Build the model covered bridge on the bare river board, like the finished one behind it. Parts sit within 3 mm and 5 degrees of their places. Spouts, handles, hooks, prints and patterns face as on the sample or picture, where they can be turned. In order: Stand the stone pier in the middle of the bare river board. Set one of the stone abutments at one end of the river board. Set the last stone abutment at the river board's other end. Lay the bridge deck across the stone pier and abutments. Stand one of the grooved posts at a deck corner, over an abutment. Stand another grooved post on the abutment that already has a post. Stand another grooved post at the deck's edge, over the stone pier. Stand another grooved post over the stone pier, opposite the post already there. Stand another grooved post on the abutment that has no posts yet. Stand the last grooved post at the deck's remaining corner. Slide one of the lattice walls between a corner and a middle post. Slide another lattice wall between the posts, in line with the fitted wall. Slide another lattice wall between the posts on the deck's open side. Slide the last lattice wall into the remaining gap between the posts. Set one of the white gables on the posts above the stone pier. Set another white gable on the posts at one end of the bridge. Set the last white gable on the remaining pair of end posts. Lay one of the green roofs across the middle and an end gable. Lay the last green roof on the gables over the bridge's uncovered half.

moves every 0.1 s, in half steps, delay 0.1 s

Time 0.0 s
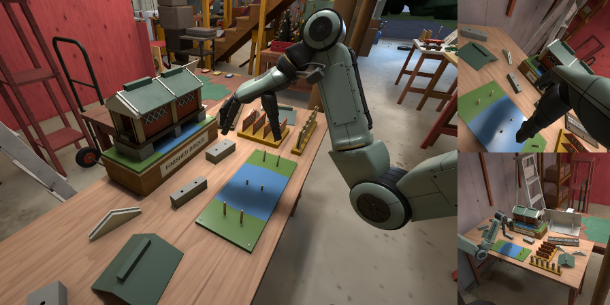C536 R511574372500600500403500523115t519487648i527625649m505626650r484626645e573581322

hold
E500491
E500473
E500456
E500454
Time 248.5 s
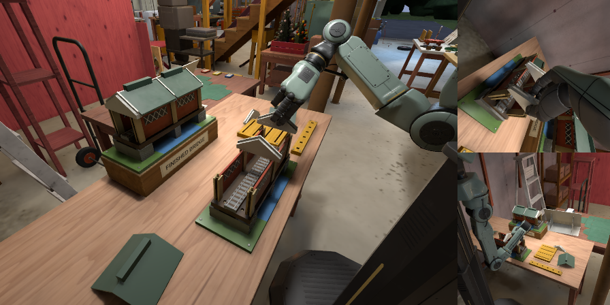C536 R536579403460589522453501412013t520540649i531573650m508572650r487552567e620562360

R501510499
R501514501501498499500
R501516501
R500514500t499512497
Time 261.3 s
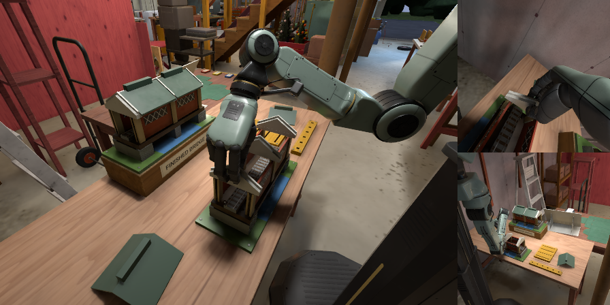C536 R500583343499600499451499413013t520538648i531570650m508570650r487552568e590558363

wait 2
Rt501506499i500497499m500497499
R500500500t500499500i500499500m500499500
Ri500501500m500501500
R500500500
Rt500500499i500501500m500502500
R500496500t500499500i500502500
R500478500t500495500i500505500m500505500r500500501
R500456500t500493501i500509500m500509500r500498505
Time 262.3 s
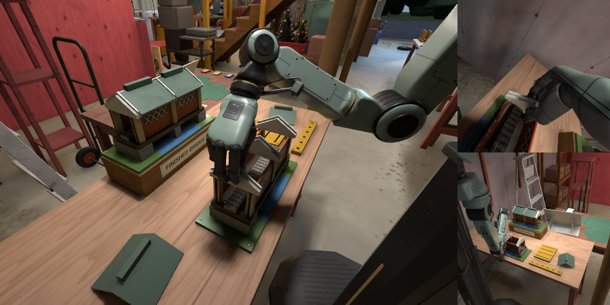C536 R500583343499600499451499413017t520535648i531572650m508572650r487552568e590557363

R497432497t500495500r500499506
R492420494500502500500t500499500r500499506
R481446488500512500500i500501500r500499506
R470484481500524500500t500502500m500500499r500498505
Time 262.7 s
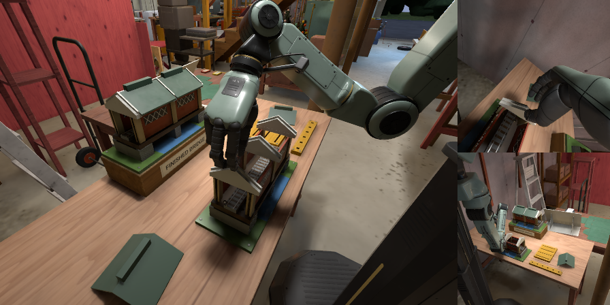C536 R499569342499600499450499413032t519530649i531581650m508581650r487551573e584555364

R462510475500532500500r500498504
R458522473500536500500
R455528471500536500500
R452528470499536501500r500500501
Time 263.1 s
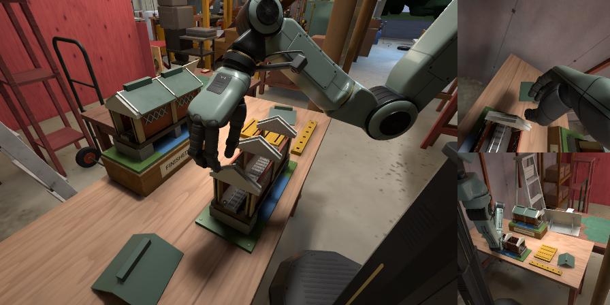C536 R491570337500600500432499427030t520531649i531581650m508581650r487548579e583555361

R452528470499538501500
R453530472501538501500
R453530472501536501500
R452528470500536503500
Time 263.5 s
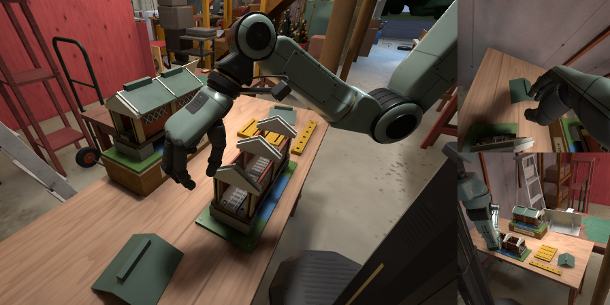C536 R480576331500600500414500449030t520532649i531581650m508581650r487548580e581554357

R452528470500536503500
R452528470501536501500
R452528470501538501500
R452530470500538503500
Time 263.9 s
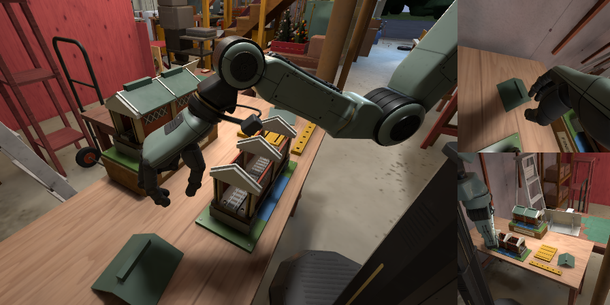C536 R469582324500600500403500474030t520532649i531581650m508581650r487548580e577552352

R452530470500536503500
R453528472500536500500
R455528471500536500500
R455528471501536501500
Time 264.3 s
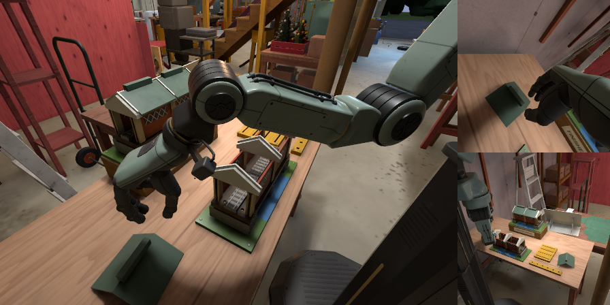C536 R459588318501600499400501503030t520532649i531581650m508581650r487548580e570548345

R463526477501536501500
R471524483501534501500
R475538484501522501500
R475554484501510501500
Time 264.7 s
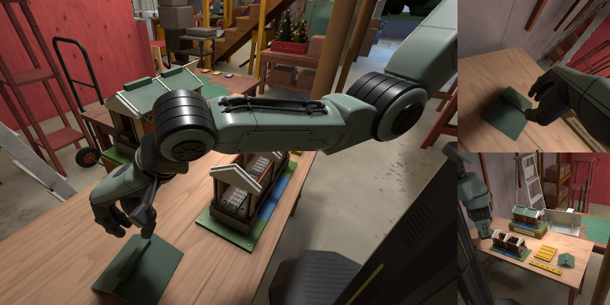C536 R450594313501600500405501530030t520532649i531581650m508581650r487548580e561540338

R485552492
R496540496499500501500
R501522499
hold
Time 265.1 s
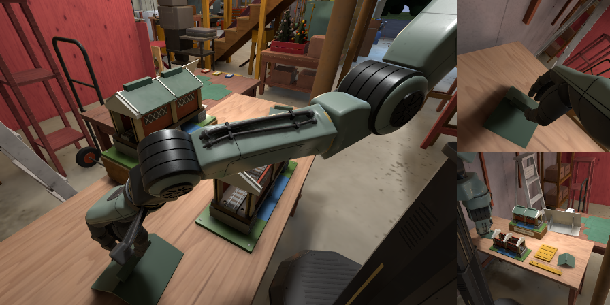C536 R447605310500600500406500534030t520532649i531581650m508581650r487548580e556535335

R501500501
hold
hold
hold
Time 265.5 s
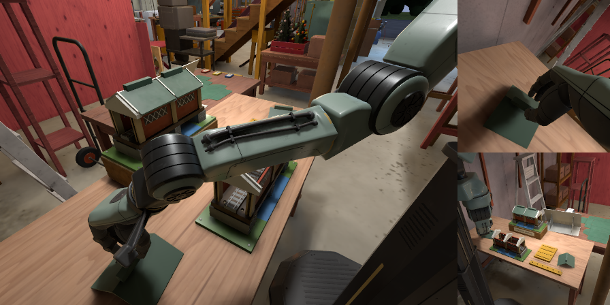C536 R447605310500600500406500534030t520532649i531581650m508581650r487548580e556536335

R500512500
R500526500t500501500i500497500m500499500
R500532500t500504500i500494500m500496500
R500532500
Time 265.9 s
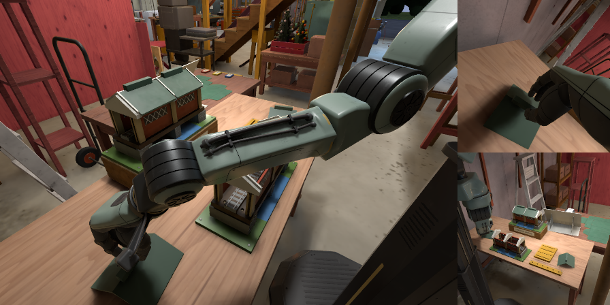C536 R447608310500600500406500534029t520532649i531580650m508580649r487548580e556535335

R500524500t500504500i500494500m500496500
R500514500501500501500t500504500i500494500m500496500
R500506500i500494500m500496500
Rt500504500i500494499m500496500
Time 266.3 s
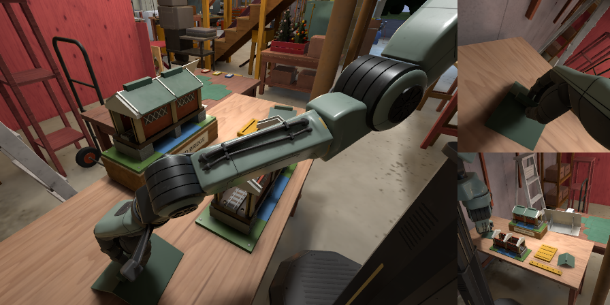C536 R447614310500600500406500534018t520536649i531573650m508576650r487548580e554533334

Rt500499500i500499499m500495500
hold
Rm500495500
Rt500505499i499498500m500500499
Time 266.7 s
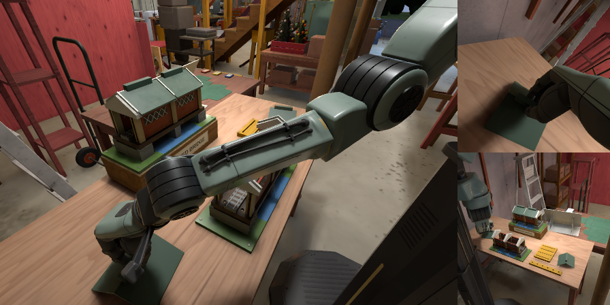C536 R446614310500600500406500534014t520536649i531570650m508570650r487548580e554533334

Rt501511497i499496499m500498498r500500498
Rt501517495i499493498m499496497r500500496
R500496500m499494498
R500478500t501514496i498493497r500500496
